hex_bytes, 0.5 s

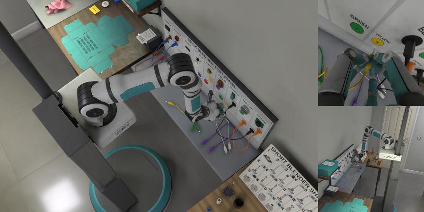R 220 1547 751, 60 70 38, 33 22 -92, 7, tips 0 -11 141, 6 -3 139, 6 7 141, -3 13 142, -11 -9 143. Base. Camera 1692, -6 89 45, 100 7 0

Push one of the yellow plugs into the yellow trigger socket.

7FA7F67FC800800800F728008108047F280F7EC7F47F67EE8097EB7F28108077F1800800800
